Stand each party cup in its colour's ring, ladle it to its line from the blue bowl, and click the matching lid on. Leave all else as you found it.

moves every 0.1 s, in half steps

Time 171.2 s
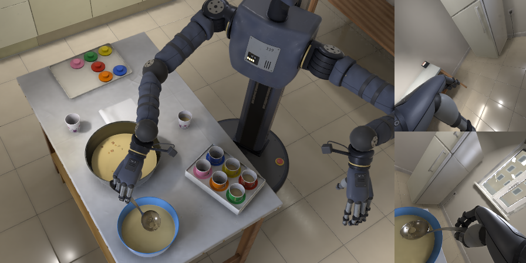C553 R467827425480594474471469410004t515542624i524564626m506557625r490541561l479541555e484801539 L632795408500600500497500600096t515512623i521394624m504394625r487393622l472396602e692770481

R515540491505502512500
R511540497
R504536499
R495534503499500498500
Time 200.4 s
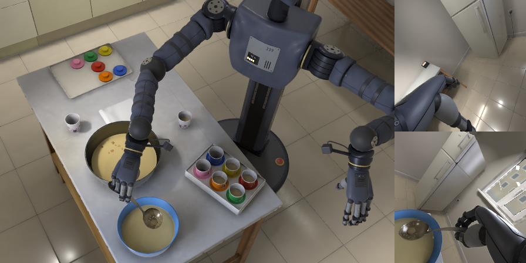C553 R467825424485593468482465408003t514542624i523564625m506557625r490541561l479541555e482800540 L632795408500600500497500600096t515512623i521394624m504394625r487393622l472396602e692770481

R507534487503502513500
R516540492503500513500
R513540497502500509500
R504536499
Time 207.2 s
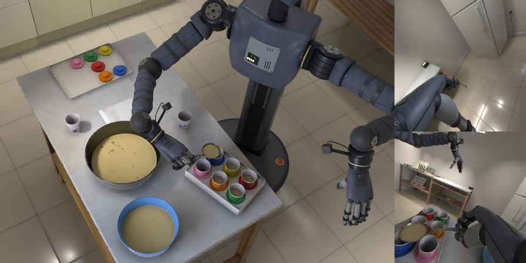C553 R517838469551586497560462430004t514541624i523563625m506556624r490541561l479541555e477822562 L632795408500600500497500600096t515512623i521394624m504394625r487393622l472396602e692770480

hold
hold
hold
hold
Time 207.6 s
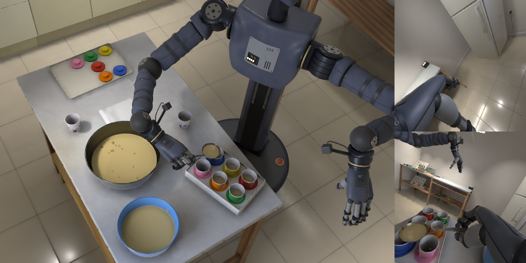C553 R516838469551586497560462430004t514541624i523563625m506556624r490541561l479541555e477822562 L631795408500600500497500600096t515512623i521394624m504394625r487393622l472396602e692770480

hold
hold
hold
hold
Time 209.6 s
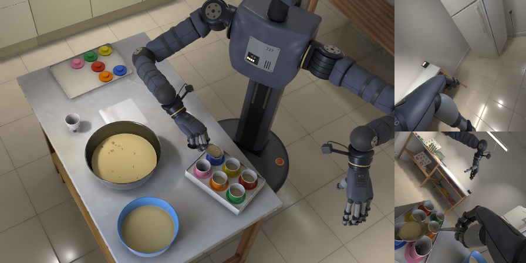C553 R526826477519592466575464444003t514541624i523563625m506556624r490541561l479541555e470818573 L632795408500600500497500600096t515512623i521394624m504394625r487393622l472396602e692770480

R518486517486500513500
R518486519486500513500
R520486519486500515500
R522488520485498517500
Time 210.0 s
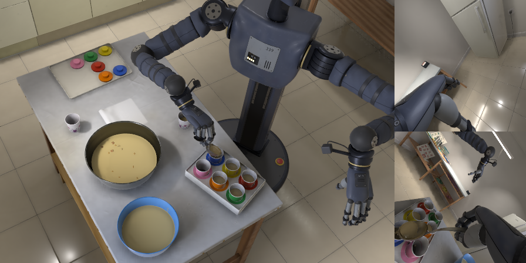C553 R529823480509590457578467447003t515542624i523563625m506556624r490541561l479541555e469817575 L632795408500600500497500600096t515512623i521394624m504394625r487393622l472396602e692770480

R523486522483498518500
R523488522483500518500
R522492520486500515500
R516494516489500512500
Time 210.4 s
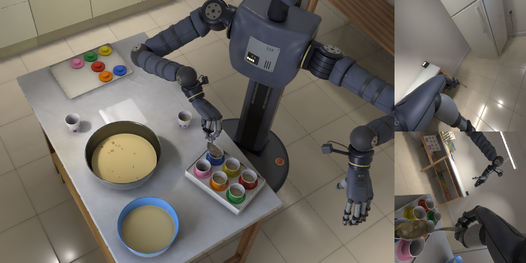C553 R534820484496584445583472452003t515542624i523563625m506556624r490541561l479541555e469818576 L632795408500600500497500600096t515512623i521394624m504394625r487393622l472396602e692770480

R510496511494500507500
hold
hold
hold
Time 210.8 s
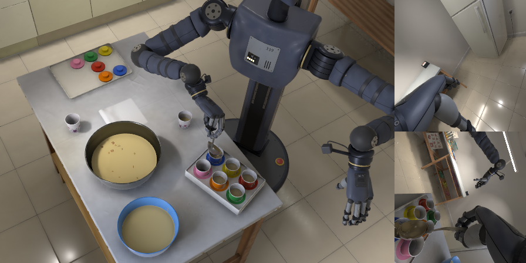C553 R535820485494582443584474453003t515542624i523563625m506556624r490541561l479541555e469818576 L632795408500600500497500600096t515512623i521394624m504394625r487393622l472396602e692770480

hold
hold
R491500494504500493500t500504499
R485504486512500486500
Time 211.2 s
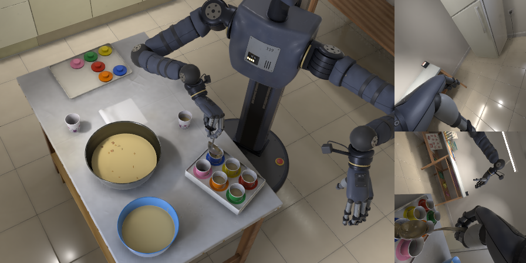C553 R535820485494582444584473453003t515542624i523563625m506556624r490541561l479541555e469818576 L632795408500600500497500600096t515512623i521394624m504394625r487393622l472396602e692770480

R477510478519500482500
R472512472522500477500
R470514472523500475500
R469516474523502475500
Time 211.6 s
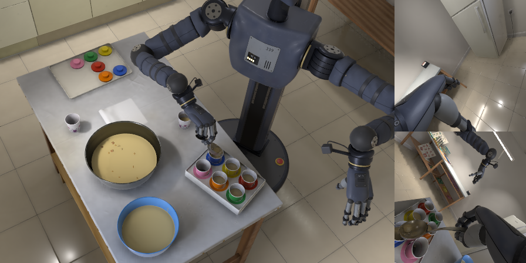C553 R529823480510590458578467447003t515542624i523564625m506556624r490541561l479541555e469817575 L632795408500600500497500600096t515512623i521394624m504394625r487393622l472396602e692770481

R466514473520506476500
R462510470517510480500
R455504466512516484500
R446498460509522488500
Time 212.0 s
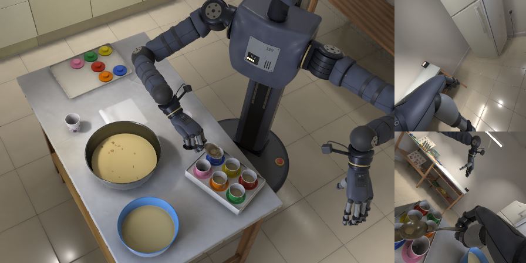C553 R521825474522592468568462437003t514542624i523564625m506556624r490541561l479541555e470817572 L632795408500600500497500600096t515512623i521394624m504394625r487393622l472396602e692770481

R439496456507528489500
R434496452506532491500
R430496450505534495500
R433496448502536500500
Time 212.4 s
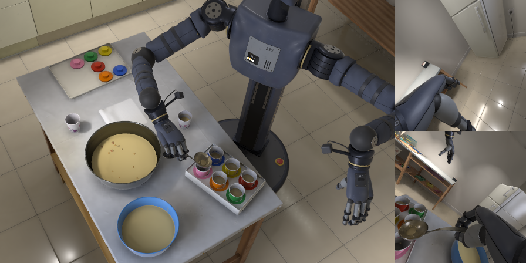C553 R508825465522592469552462423003t514542624i523564625m506556624r490541561l479541555e470816569 L632795408500600500497500600096t515512623i521394624m504394625r487393622l472396602e692770481

R435496447500536502500
R439496448499536504500
R441496448499536506500
R443496449499536504500e505484472
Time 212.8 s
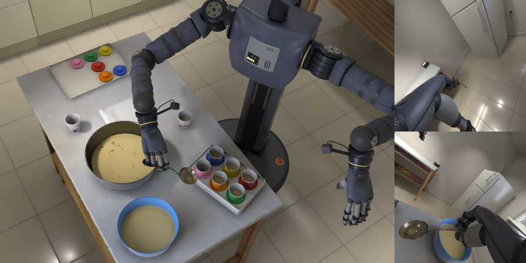C553 R491824452510593464527463411003t514542624i523564625m506556624r490541561l479541555e471813565 L632795408500600500497500600096t515512623i521394624m504394625r487393622l472396602e692770481

R445496447499536504500
R447496448499536504500
R451496449499536504500
R451494447499536506500
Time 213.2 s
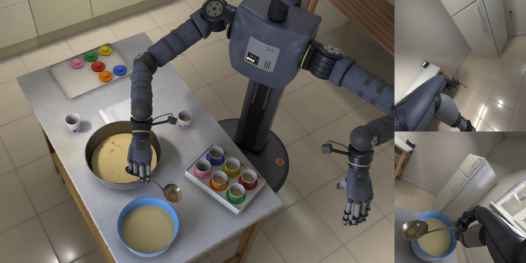C553 R480824441500593463505463407003t514542624i523564625m506556624r490541561l479541555e473810556 L632795408500600500497500600096t515512623i521394624m504394625r487393622l472396602e692770480

R453496447499536506500
R459496449499534504500
R468500455500528506500
R479506462500524508500
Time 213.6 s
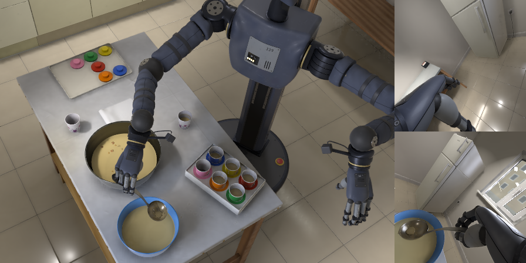C553 R469823429486593465481463409003t514542624i523564625m506556624r490541561l479541555e480807546 L632795408500600500497500600096t515512623i521394624m504394625r487393622l472396602e692770480

R491516471502518509500
R501524480503510511500
R510534486505504514500
R515542489505502514500
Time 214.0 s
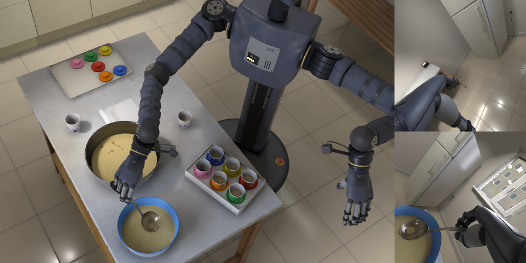C553 R468829424476592470475464410003t514542624i523564625m506556624r490541561l479541555e485807540 L632795408500600500497500600096t515512623i521394624m504394625r487393622l472396602e692770480

R512542495
R504538499501500502500
R498536501499500498500
R495536503496500493500
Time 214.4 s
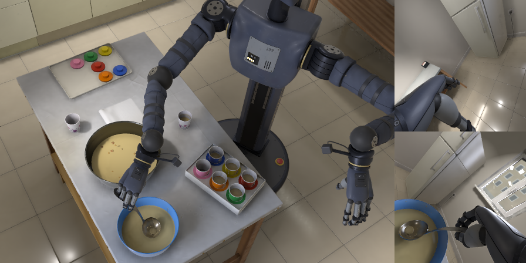C553 R469838423473592471476464410003t514542624i523564625m506556624r490541561l479541555e488810539 L632795408500600500497500600096t515512623i521394624m504394625r487393622l472396602e692770480

R492534506496500491500
R488532505494500490500
R484528506491500485500
R481522510491500479500
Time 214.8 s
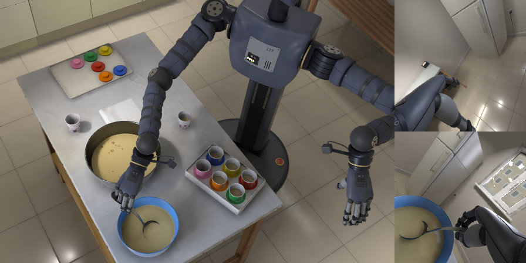C553 R467845424481592466473462411002t514542624i523564625m506556624r490541561l479541555e487814542 L632795408500600500497500600096t515512623i521394624m504394625r487393622l472396602e692770480

R481520512489500477500e484508521
R481516510489500477500
R486502507490500481500
R490488506493500488500
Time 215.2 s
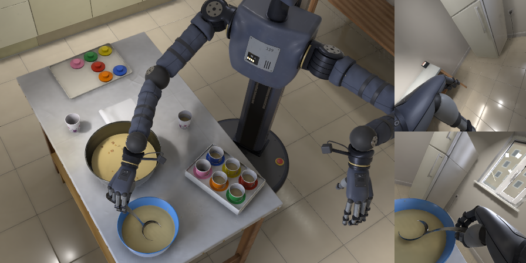C553 R464848426495592460467461414002t514542624i523564625m506556624r490541561l479541555e485816546 L631795408500600500497500600096t515512623i521394624m504394625r487393622l472396602e692770480

R497482503496500493500
R500482502
R500482500
R500480500
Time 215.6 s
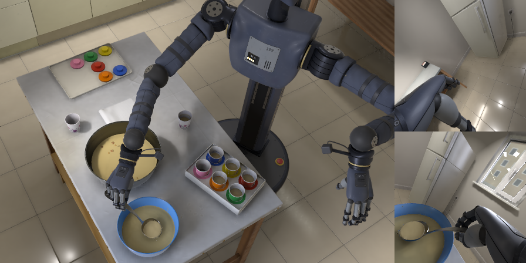C553 R463845426498591458465460415003t514542624i523564625m506556624r490541561l479541555e483815547 L632795408500600500497500600096t515512623i521394624m504394625r487393622l472396602e692770480

R500480502
R500482502500500498500
R495482503498500493500
R493482504495500488500
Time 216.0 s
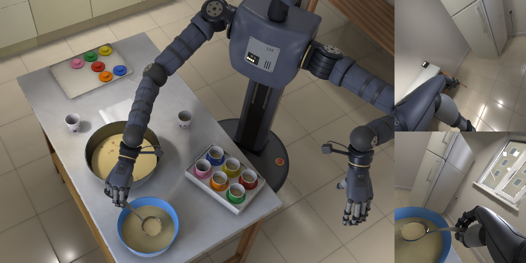C553 R463841427500590457464460416003t514542624i523564625m506556624r490541561l479541555e482814547 L632795408500600500497500600096t515512623i521394624m504394625r487393622l472396602e692770480

R490486506492500484500
R490486506490498481500
R488486505490500481500
R491488504492500484500
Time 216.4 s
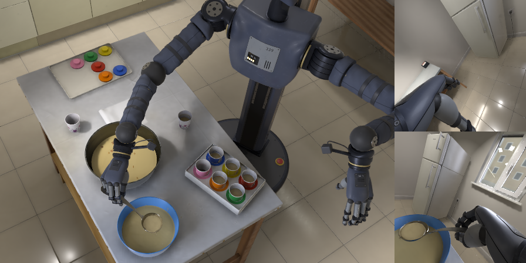C553 R461837428512586451459459418003t514542624i523564625m506556624r490541561l479541555e481814549 L631795408500600500497500600096t515512623i521394624m504394625r487393622l472396602e692770480

R493492502495500488500
R497494503496500493500
hold
hold
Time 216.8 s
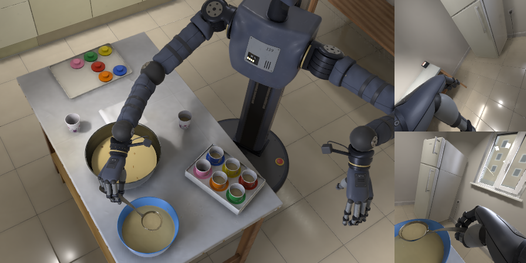C553 R460836428517584448457459419003t514542624i523564625m506556624r490541561l479541555e480814550 L632795408500600500497500600096t515512623i521394624m504394625r487393622l472396602e692770480

R500500500
hold
hold
hold
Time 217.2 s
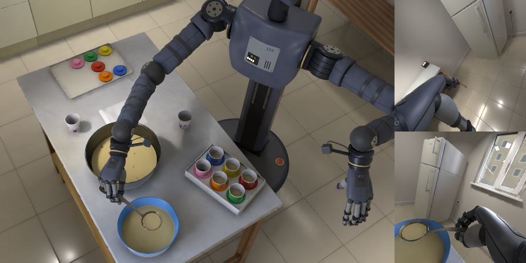C553 R460836428517584448457459419003t514542624i523564625m506556624r490541561l479541555e480814550 L632795408500600500497500600096t515512623i521394624m504394625r487393622l472396602e692770480

hold
hold
hold
hold
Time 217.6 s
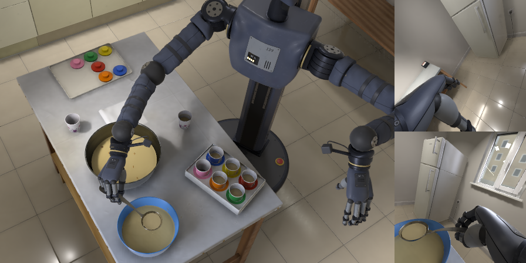C553 R460836428517584448457459419003t514542624i523564625m506556624r490541561l479541555e480814550 L632795408500600500497500600096t515512623i521394624m504394625r487393622l472396602e692770480

hold
hold
hold
R503498505498500500500
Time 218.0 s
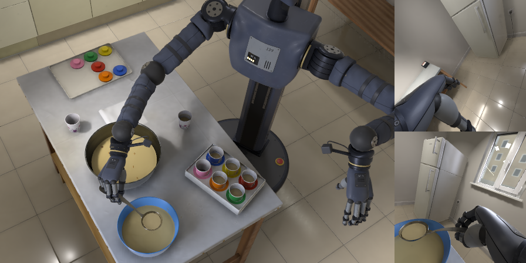C553 R460836428517584448457459419003t514542624i523564625m506556624r490541561l479541555e480814550 L632795408500600500497500600096t515512623i521394624m504394625r487393622l472396602e692770480

R506496510498500501500
R510494517497500503500
R515494522
R521494532502496500500
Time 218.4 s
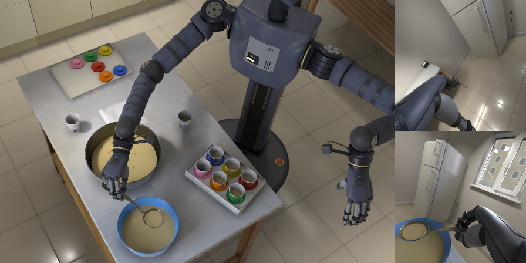C553 R462835431515584447458457420003t514542624i523564625m506556624r490541561l479541555e479817554 L632795408500600500497500600096t515512623i521394624m504394625r487393622l472396602e692770480

R526492537504492499500
R529494540507486498500
R531494541505478497500
R533496541502474499500e475492533
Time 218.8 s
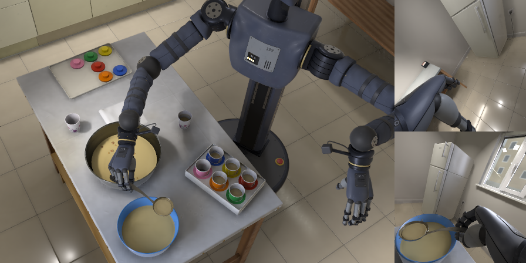C553 R469834440521585452467460415003t514542624i523564625m506556624r490541561l479541555e475819561 L632795408500600500497500600096t515512623i521394624m504394625r487393622l472396602e692770480

R533500539500470498500
R537500540500468500500
R543500544500470500500
R546502549500470498500
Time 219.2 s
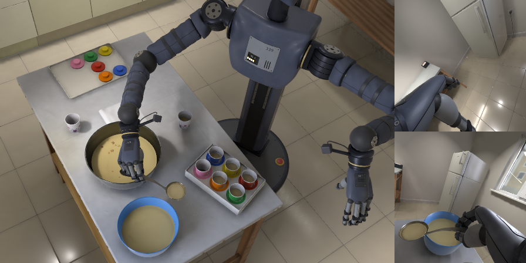C553 R477834448529586458484461409003t514542624i523564625m506556624r490541561l479541555e472818569 L631795408500600500497500600096t515512623i521394624m504394625r487393622l472396602e692770480

R549504551500470498500
R551504552500470498500
R555506553502470499500
R557510553503470497500
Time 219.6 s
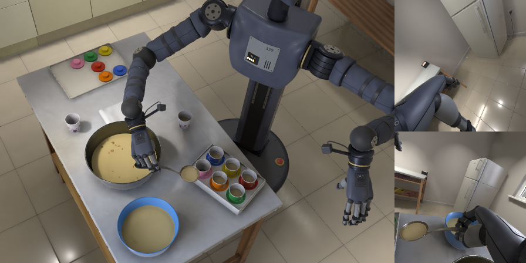C553 R490836461539586467508461408003t514542624i523564625m506556624r490541561l479541555e470820576 L631795408500600500497500600096t515512623i521394624m504394625r487393622l472396602e692770480

R557510553503472497500
R553510550505474497500
R550508546503476495500
R544506540501480496500
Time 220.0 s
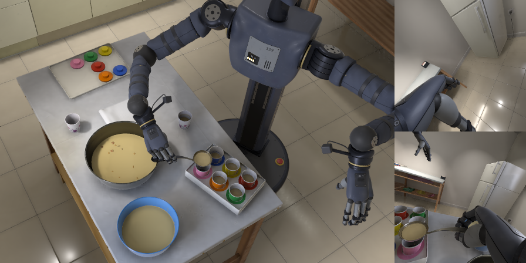C553 R503838472547586477525463411003t514542624i523564625m506556624r490541561l479541555e471823581 L632795408500600500497500600096t515512623i521394624m504394625r487393622l472396602e692770481

R537504534500484498500
R531500526498488501500
R524496520497490503500
R512496511498494501500e494494507
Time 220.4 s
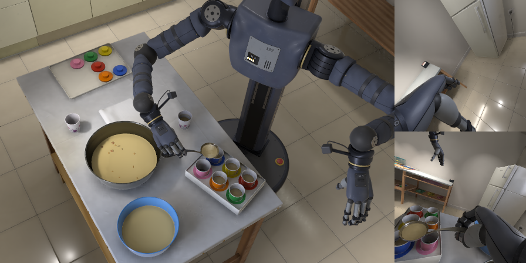C553 R509838478548586481533462414003t514542624i523563625m506556624r490541561l479541555e471824584 L632795408500600500497500600096t515512623i521394624m504394625r487393622l472396602e692770480

hold
hold
hold
hold
